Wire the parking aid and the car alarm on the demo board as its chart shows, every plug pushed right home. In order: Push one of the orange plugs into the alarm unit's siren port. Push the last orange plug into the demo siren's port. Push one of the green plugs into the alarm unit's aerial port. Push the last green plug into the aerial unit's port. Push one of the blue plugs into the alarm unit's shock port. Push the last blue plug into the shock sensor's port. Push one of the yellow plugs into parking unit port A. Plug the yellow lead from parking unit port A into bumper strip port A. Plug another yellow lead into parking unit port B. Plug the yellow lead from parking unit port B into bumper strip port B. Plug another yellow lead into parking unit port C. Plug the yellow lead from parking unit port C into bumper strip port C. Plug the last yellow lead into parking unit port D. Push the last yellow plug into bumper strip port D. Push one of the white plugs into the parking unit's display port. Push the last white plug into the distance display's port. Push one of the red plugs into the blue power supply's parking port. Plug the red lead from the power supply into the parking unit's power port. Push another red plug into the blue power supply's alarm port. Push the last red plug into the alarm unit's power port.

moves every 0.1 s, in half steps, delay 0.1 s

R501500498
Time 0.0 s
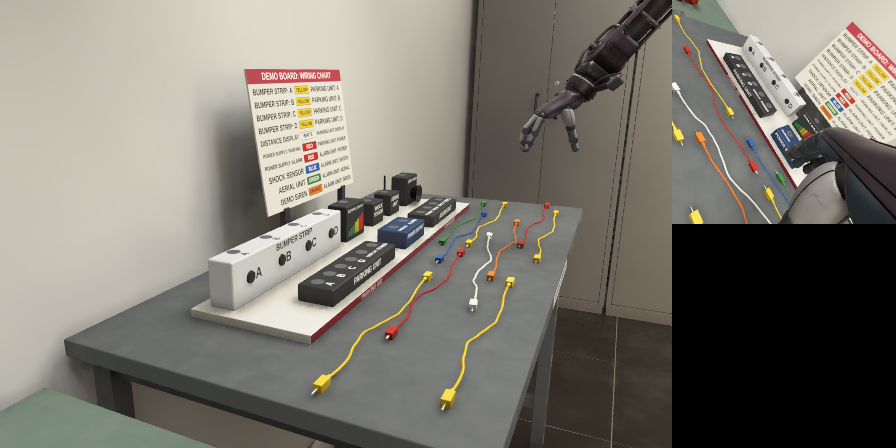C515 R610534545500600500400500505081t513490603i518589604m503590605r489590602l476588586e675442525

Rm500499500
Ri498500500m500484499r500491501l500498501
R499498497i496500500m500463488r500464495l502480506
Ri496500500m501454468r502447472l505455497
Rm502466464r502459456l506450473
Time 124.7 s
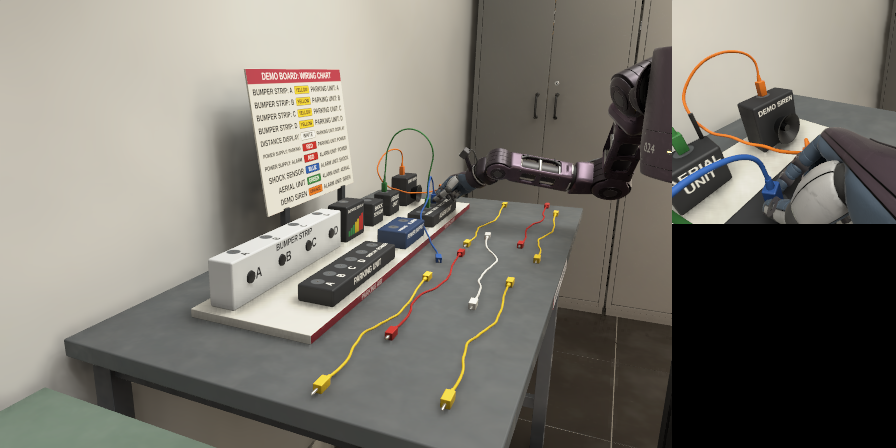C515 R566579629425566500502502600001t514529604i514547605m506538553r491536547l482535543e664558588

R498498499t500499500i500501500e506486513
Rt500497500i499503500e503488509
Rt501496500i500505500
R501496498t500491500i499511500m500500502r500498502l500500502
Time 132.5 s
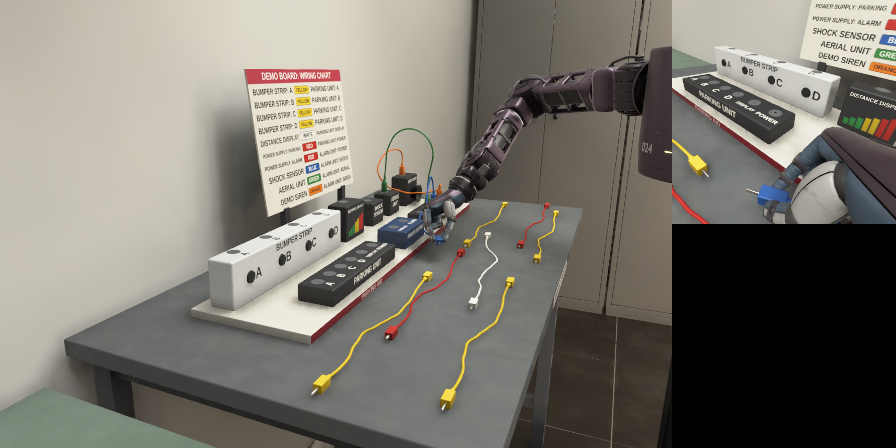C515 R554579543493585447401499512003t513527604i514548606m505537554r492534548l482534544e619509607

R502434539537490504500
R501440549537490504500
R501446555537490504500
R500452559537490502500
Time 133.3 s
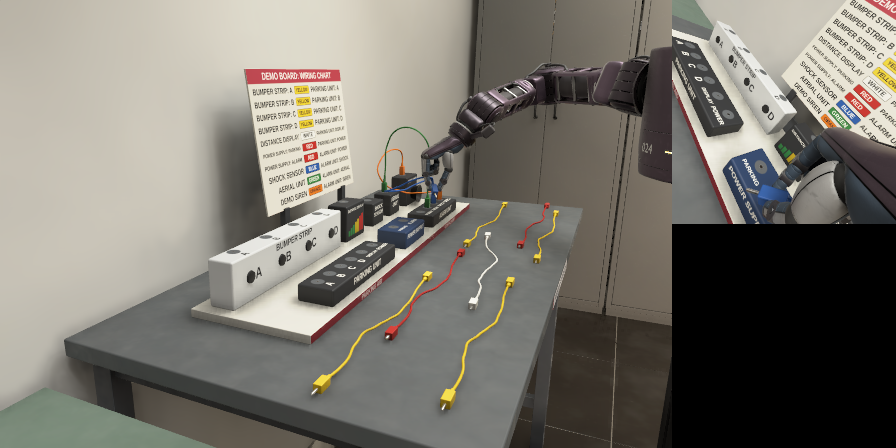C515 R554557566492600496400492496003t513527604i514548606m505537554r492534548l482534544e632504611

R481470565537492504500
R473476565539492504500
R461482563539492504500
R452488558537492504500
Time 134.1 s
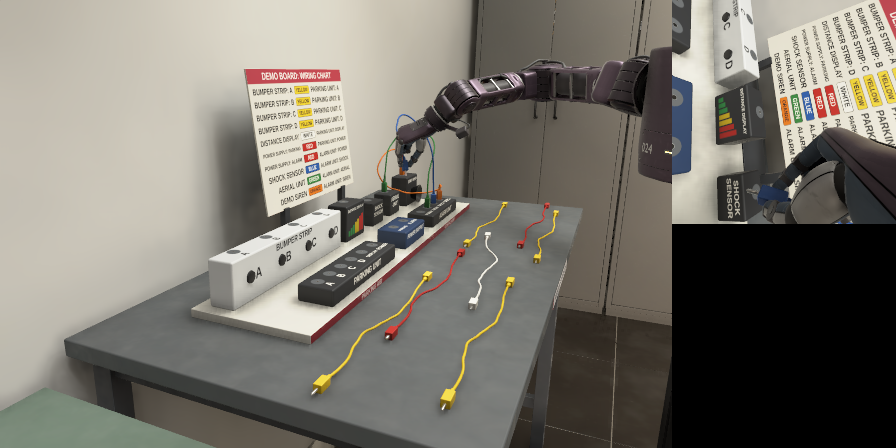C515 R539549593484588545402493479003t513527604i514548606m505537554r492534548l482534544e627502610

R436518540537492504500e445490480
R437522538536490505500e445492476
R446536531536490505500t502512496m500501499r500501499l500501499e449506477
R456544526534492507500e451514476
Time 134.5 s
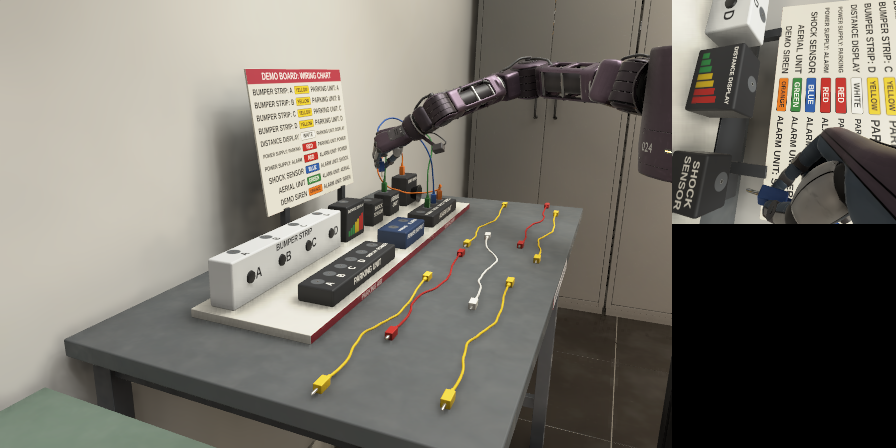C515 R525552603479573565404497472003t513527604i514548606m505537554r492534548l482534544e616500606

R474550515522494505500e466520482
R487546506512496502500
R497528501r499501500
R501508498
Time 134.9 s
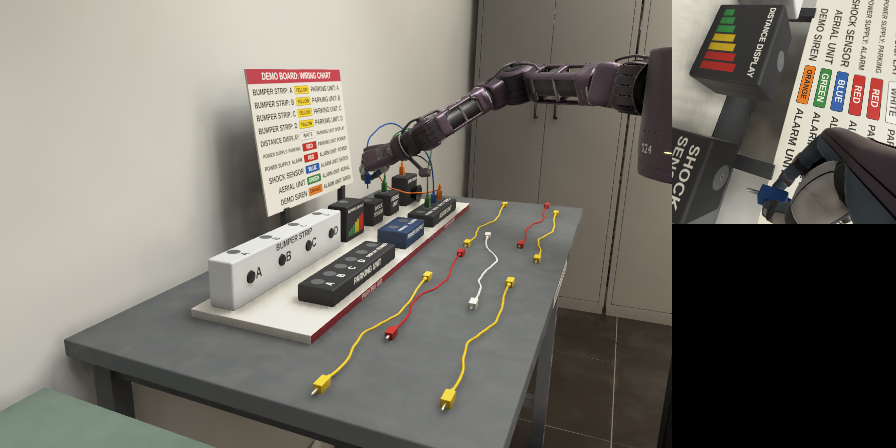C515 R518561607474560575405500467003t514527604i514548606m505538553r492535547l482535543e608503602

hold
hold
hold
R503502499499500502500
R503506497501500504500
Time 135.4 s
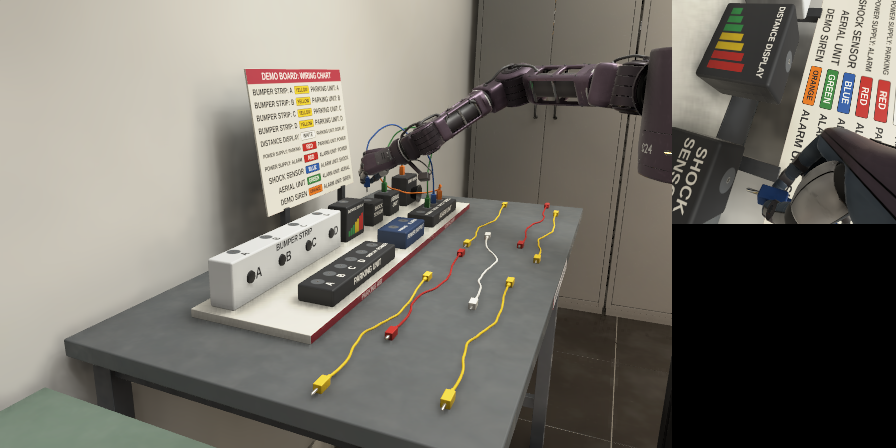C515 R518562607474560576406500467003t514527604i514548606m505538553r491536547l482535543e608503601

R504508495501500504500
R504508495501500504500
R504510495501500504500
R503510497
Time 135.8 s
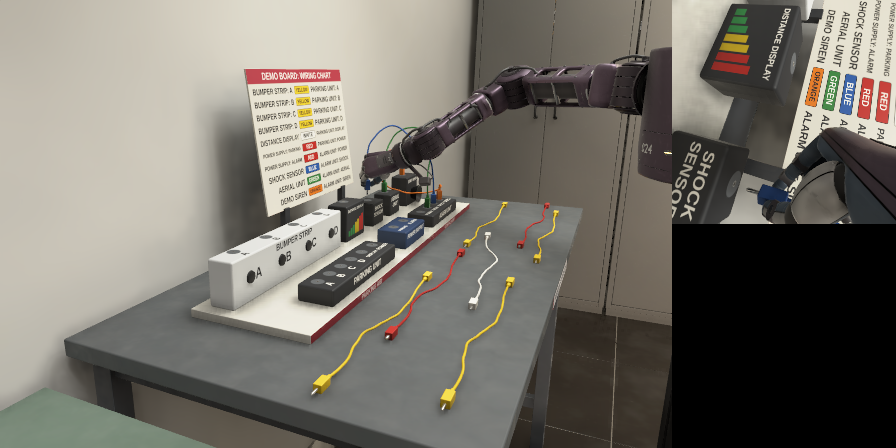C515 R519564607472559576406497467003t514527604i514548606m505538553r491536547l482535543e608505602

R501510498
R501510498
R501510496
R501508498
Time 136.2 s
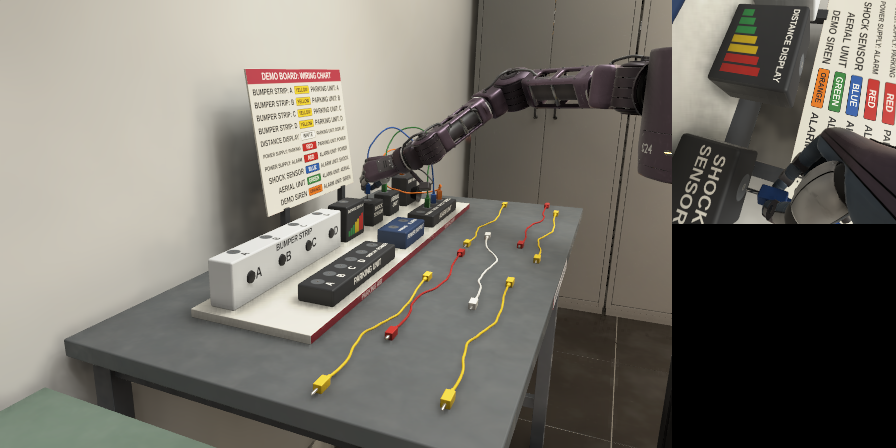C515 R519567607472559576406497467003t514527604i514548606m505538553r491536547l482535543e607506601

R501506498
R503506499
R503506499
hold
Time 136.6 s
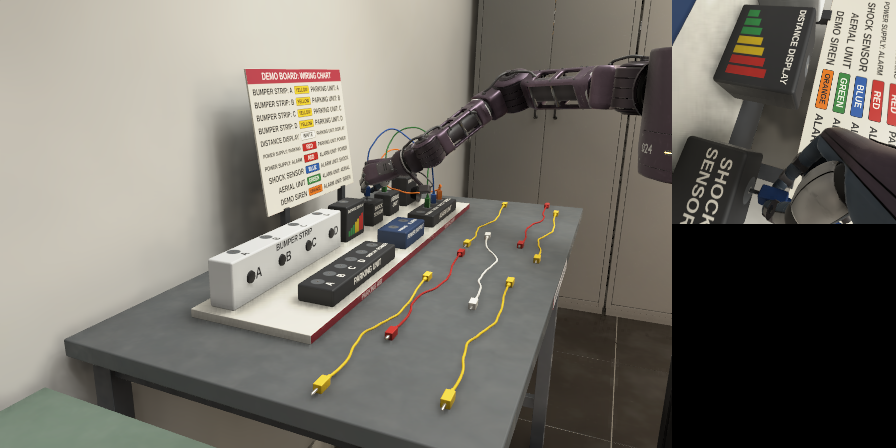C515 R519568607472559576406497467003t514527604i514548606m505538553r491536547l482535543e607507601

hold
hold
Rt503519493i504480491m500499501l500500501
Rt504529486i506470483
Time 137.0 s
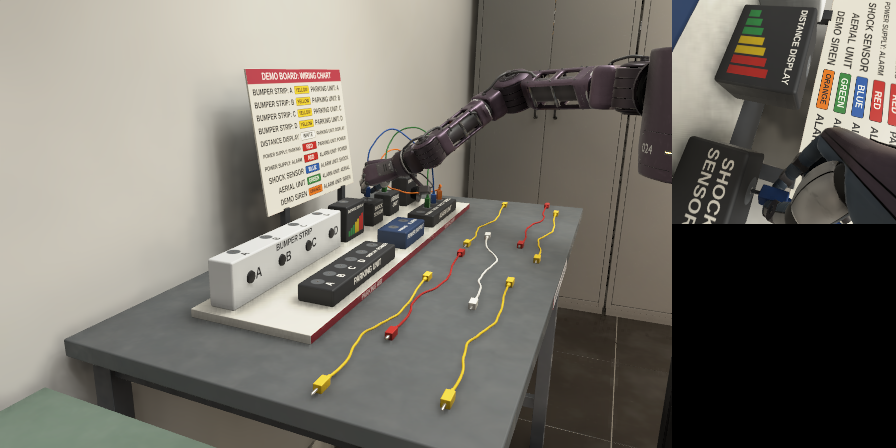C515 R519569607471559576406496467003t513527604i514548606m505538553r491536547l482535543e607507601

R504502501t505531484i507469481
R506506502i507469481m500500499
R508508502l500500499
R508510502t504530485i507468481
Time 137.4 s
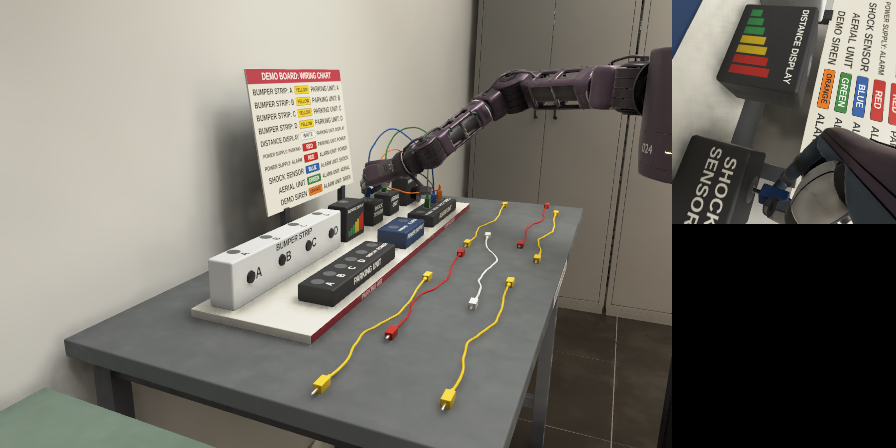C515 R519569607471559576406496467001t514529604i513547606m505537553r491536547l481535543e607507601

R506512502
R504514501
R504518501
R504522501
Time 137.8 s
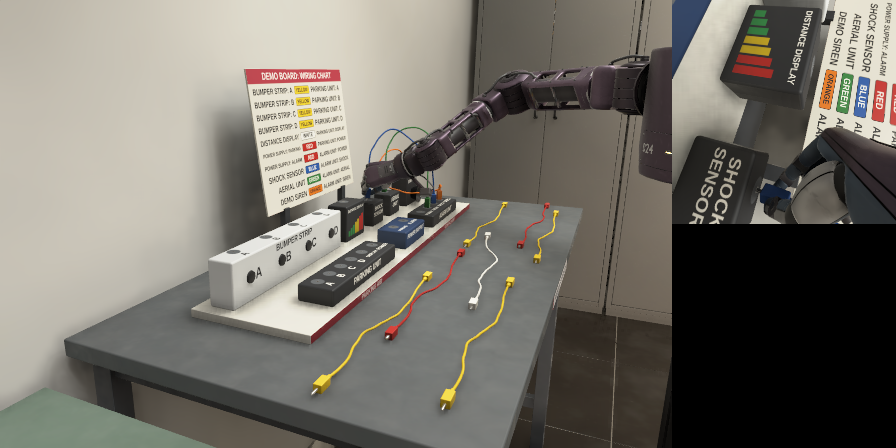C515 R519570607471558576406496467001t513530603i513548606m505537553r491536547l481535543e607508601

R505522504499500497500
R505522504
hold
hold
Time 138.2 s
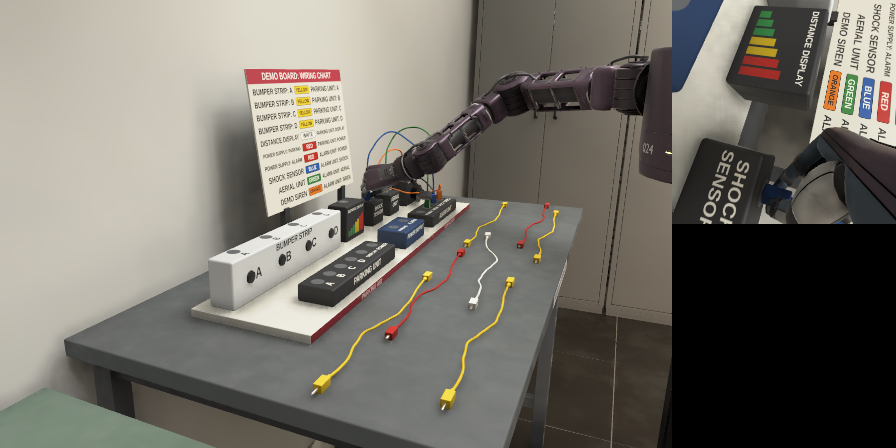C515 R519572607471558576406496467000t512530603i513549606m505537553r491536547l481535543e607509600

hold
hold
hold
R502506501501500498500t505521491i505473486
R498498499500500500500t502507498i502490497
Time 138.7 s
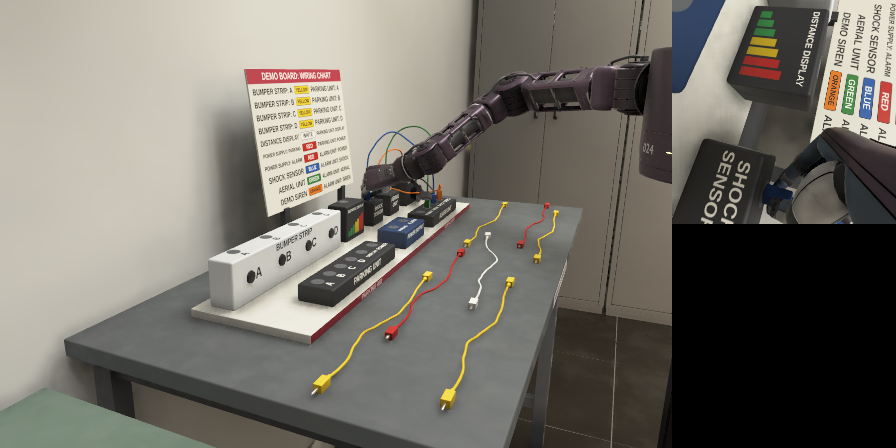C515 R519572607471558576406496467000t511530603i513549606m505537553r491536547l481535543e606509600

R498496499t500499500i500501500
R498498499t499498500i499503500
Rt499496500i499505500
R499496496t500490500i499512499m500499504r500500501l501499503
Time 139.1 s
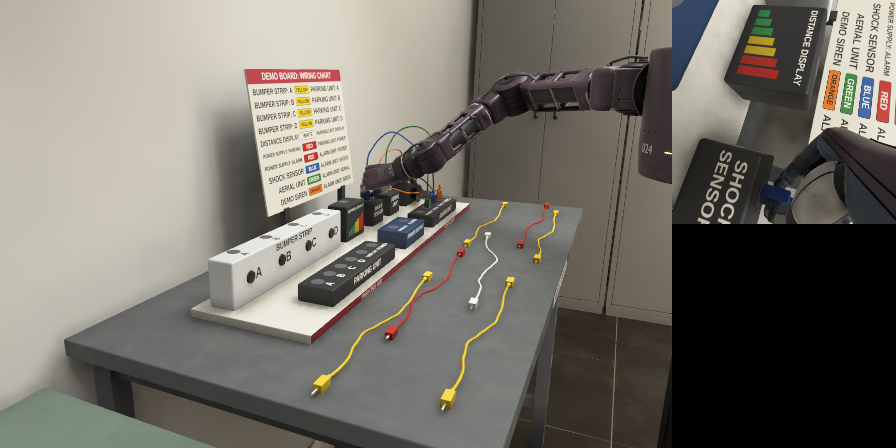C515 R519572607471558576406495467005t512527604i513551606m505537553r491536547l481535543e607509601

R506484483t501489500i500508499r500498505
R514466471t501495500i500504499m500500507r500499504l501499505
R527444463t501500501
R540432462m500500505r500500502e533472521
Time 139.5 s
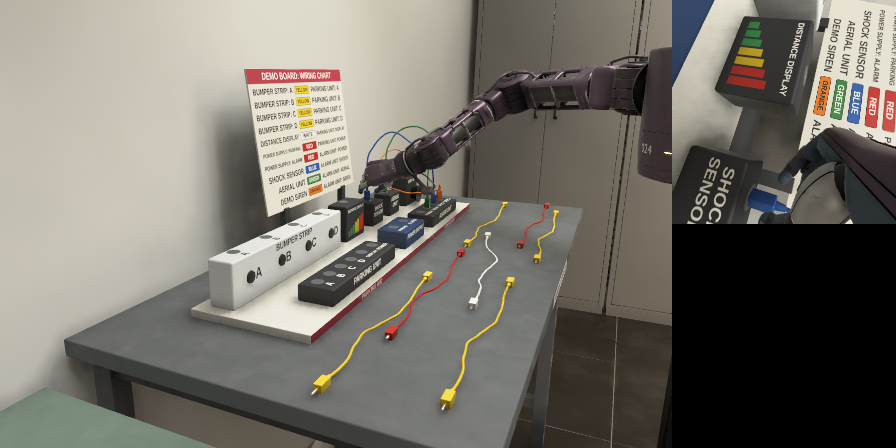C515 R520568604471558576406495467018t512518604i513560605m505536557r491534551l482534546e608507601

R566436473500502500500m500500502l500500501
R590448487498508499500i500499500m500500502r500500502l500500501
R602462498494518498500m500500501l500500501
R605468501490526497500r500500502
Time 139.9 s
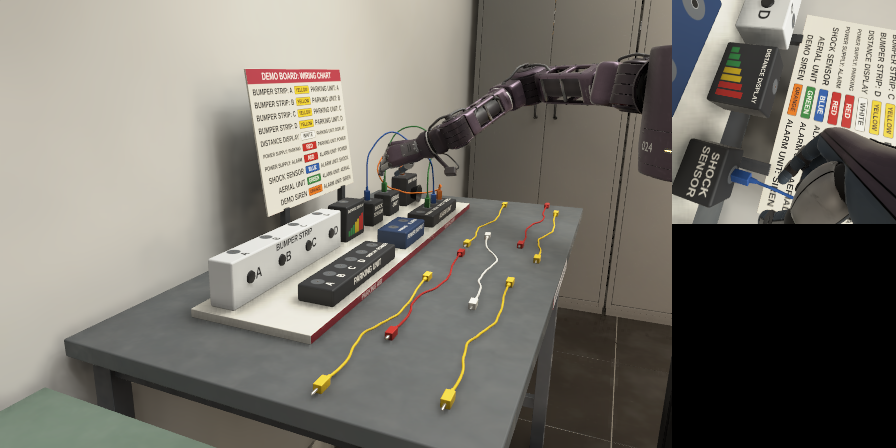C515 R535555599473559576405495470016t512519605i513560605m505536562r491534553l482533549e618503607

R607474501486524498500
R609482500481518500500l501500501
R611494501475516498500e609526513
R609502502472516495500l500499501
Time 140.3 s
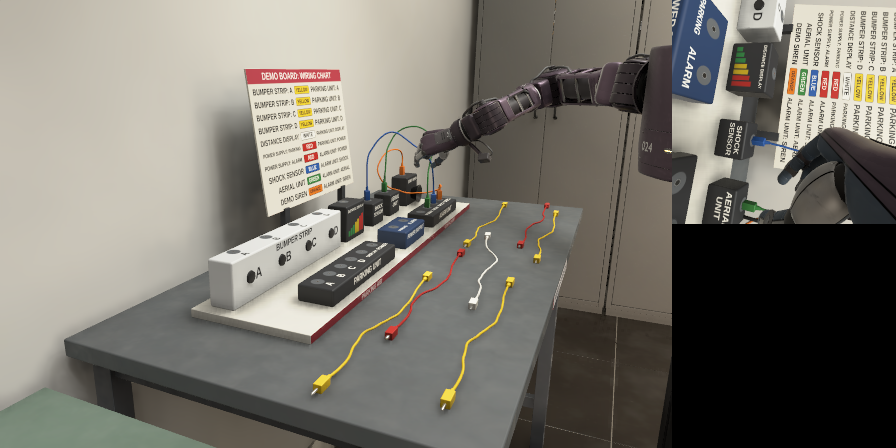C515 R554551599483566573402494483016t513519605i513559605m505536562r491534555l482533549e636505612

R586510501472516489500
R562514503474516483500
R549516504475516479500
R547516505477516480500
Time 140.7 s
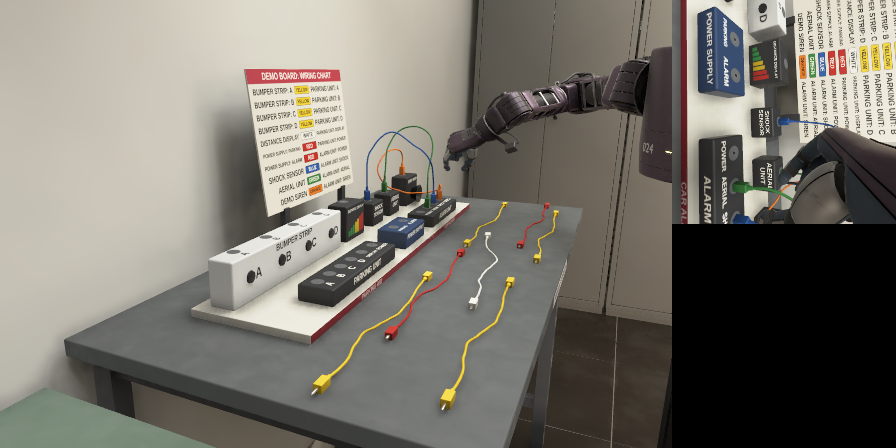C515 R574553599498581558400500496016t513519605i513559605m505536562r491534555l482533550e653510613

R547514511482518484500e532492498
R547514517489520488500e528484497
R548514520493522489500e528480497
R546514521494522492500e529486495
